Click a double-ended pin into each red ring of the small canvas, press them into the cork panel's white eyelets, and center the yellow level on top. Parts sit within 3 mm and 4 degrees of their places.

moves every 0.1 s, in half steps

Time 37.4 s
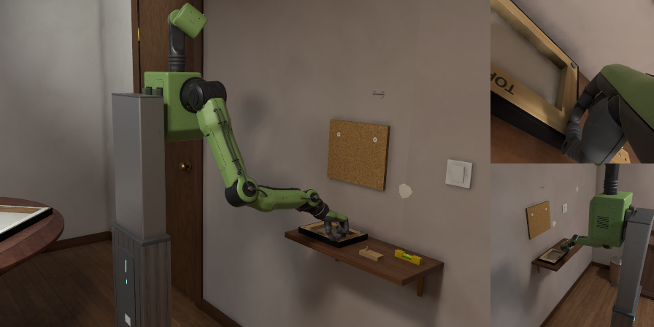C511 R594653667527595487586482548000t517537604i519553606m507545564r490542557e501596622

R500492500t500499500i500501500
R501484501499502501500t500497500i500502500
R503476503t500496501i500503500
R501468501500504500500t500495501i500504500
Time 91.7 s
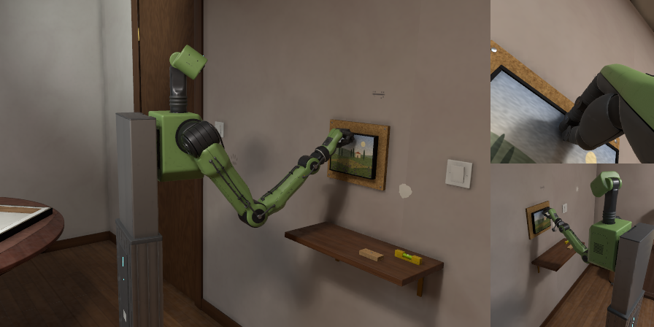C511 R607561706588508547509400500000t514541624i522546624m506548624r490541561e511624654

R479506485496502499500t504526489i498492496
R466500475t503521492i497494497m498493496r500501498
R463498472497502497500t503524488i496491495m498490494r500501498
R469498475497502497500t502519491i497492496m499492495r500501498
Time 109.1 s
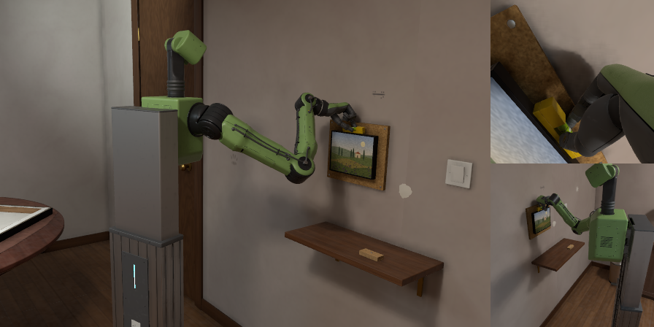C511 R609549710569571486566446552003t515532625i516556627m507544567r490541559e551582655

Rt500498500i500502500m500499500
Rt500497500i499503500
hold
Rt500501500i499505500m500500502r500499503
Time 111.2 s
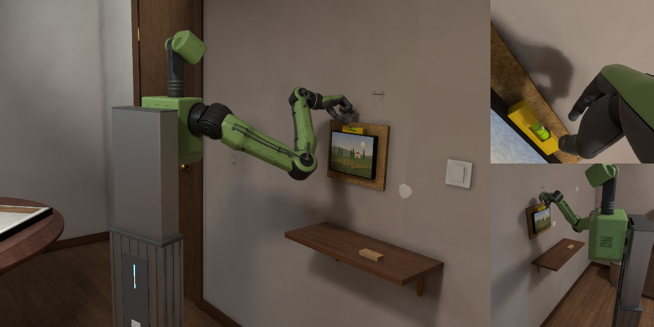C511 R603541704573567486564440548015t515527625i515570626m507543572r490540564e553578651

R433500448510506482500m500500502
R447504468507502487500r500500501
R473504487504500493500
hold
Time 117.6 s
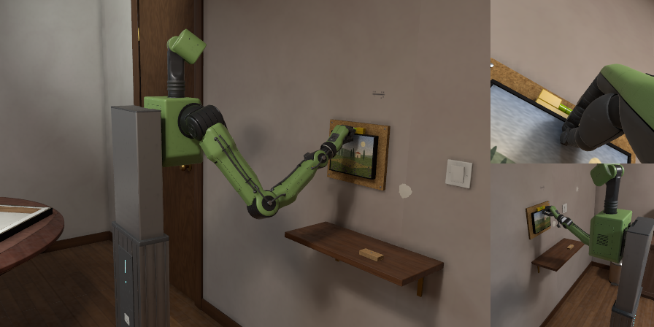C511 R607558706575515564515401506000t514536625i518546624m506543573r490541565e520610633

R527520521t504534485i504478488m500500497r500500497
hold
R524516518499502501500t502510498i500501500m500500497r500500497
R518512510499500501500t503510498i499500500
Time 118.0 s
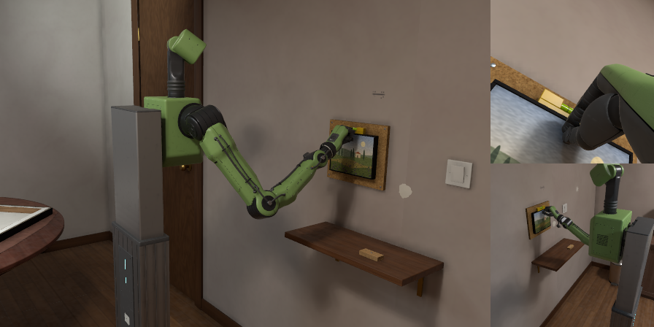C511 R607559707575516564516401506000t512538625i518546624m506543570r490541562e520610633

R511510503t506532486i504479488m500501498r500501498
R503506497497498500500m500500497r500501497
R494504489497498500500t504512496i501496498m500500497
R483500480497496500500t507527489i504480490m500500497r500501498
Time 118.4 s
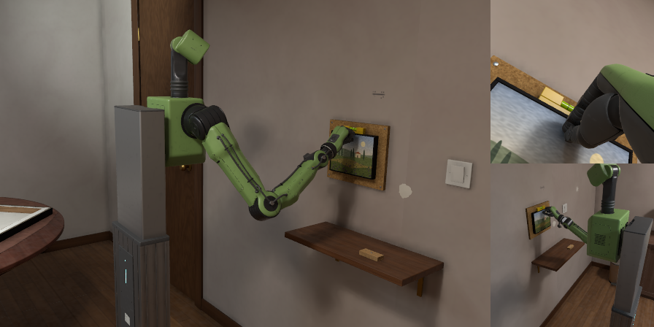C511 R606560706573518565516402509000t511541624i518548625m506544566r490542559e520609628

R470488471493496501500t507524490i503482491m500500499
R459472465486500503500t505507496i501497497m500500503r500499502
R450458465480506503500t506486500i498522502m500500506r500498506
R445446468475514503500t505478500i497527501m500500506r500498507
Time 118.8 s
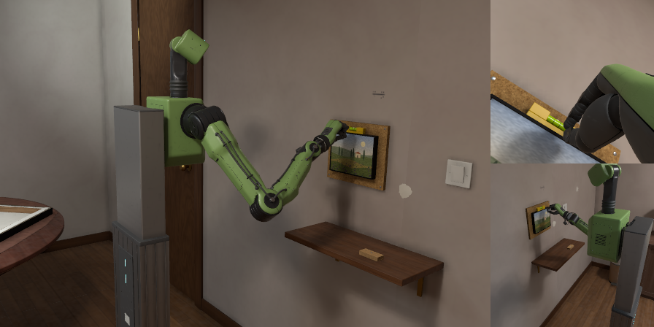C511 R597554698574527561519404520000t514536624i517558625m506544570r490540563e521605615

R445446471475520503500m500500505
R450458474480518500500m500500502
R466474480487512502500m500500502
R484490490494506500500
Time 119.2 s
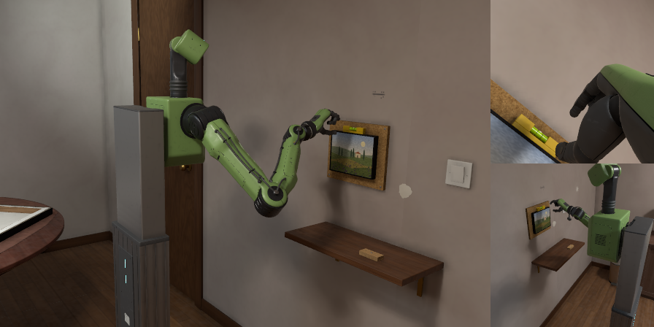C511 R588546692580535549523407529024t515520624i515575625m506543574r490540566e524598607

hold
hold
hold
hold
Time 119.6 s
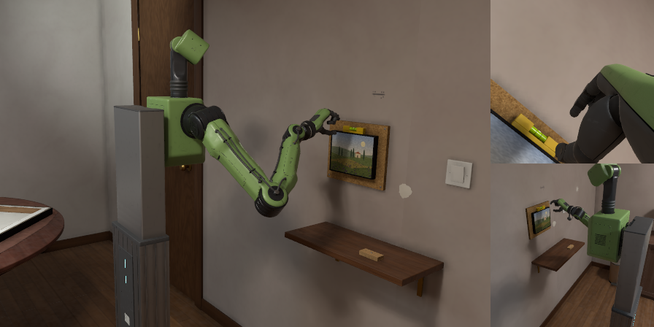C511 R588546692580535548522407530025t515519624i515575625m506543574r490540566e524598607

hold
hold
hold
hold
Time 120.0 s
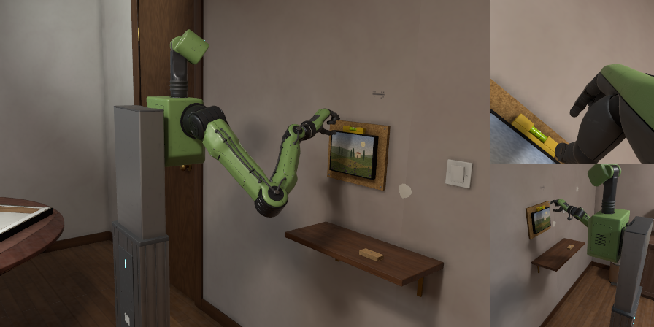C511 R588546692580535548522407530025t515519624i515575625m506543574r490540566e524598607

hold
hold
hold
hold
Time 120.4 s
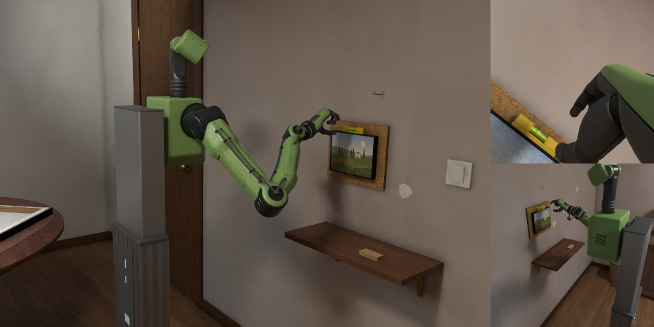C511 R588546692580535548522407530025t515519624i515575625m506543574r490540566e524598607

done
